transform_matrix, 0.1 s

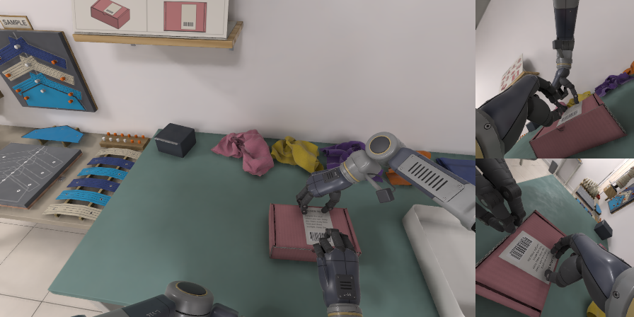R 533 -150 880, 1 1 -100, -9 100 1, 37, tips 17 23 124, 24 77 126, 6 73 125, -10 40 66, -21 39 59. L 411 -165 912, 86 8 -50, -50 -4 -87, 19, tips 15 -31 123, 24 -65 125, 6 -64 125, -10 -40 66, -21 -39 59. Base. Head 8 42. Camera 110 11 1422, 74 10 -67, 14 -99 0
right matrix: -0.996 -0.091 0.006 0.533 -0.091 0.996 0.009 -0.150 -0.006 0.008 -1.000 0.880; gripper: 0.037; thumb: 0.017 0.023 0.124; index: 0.024 0.077 0.126; middle: 0.006 0.073 0.125; ring: -0.010 0.040 0.066; little: -0.021 0.039 0.059
left matrix: 0.086 -0.496 0.864 0.411 -0.996 -0.042 0.075 -0.165 -0.001 -0.868 -0.497 0.912; gripper: 0.019; thumb: 0.015 -0.031 0.123; index: 0.024 -0.065 0.125; middle: 0.006 -0.064 0.125; ring: -0.010 -0.040 0.066; little: -0.021 -0.039 0.059
base: 0.000 0.000 0.000
head: 0.140 0.732

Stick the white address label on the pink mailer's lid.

right matrix: -0.996 -0.093 0.002 0.535 -0.093 0.996 -0.005 -0.153 -0.002 -0.005 -1.000 0.866; gripper: 0.039; thumb: 0.010 0.020 0.124; index: 0.024 0.075 0.126; middle: 0.007 0.074 0.126; ring: -0.010 0.040 0.065
left matrix: 0.088 -0.500 0.861 0.415 -0.996 -0.042 0.077 -0.165 -0.003 -0.865 -0.502 0.911; gripper: 0.021; thumb: 0.015 -0.029 0.124; index: 0.024 -0.064 0.125; middle: 0.006 -0.065 0.125; little: -0.021 -0.040 0.060
head: 0.139 0.731
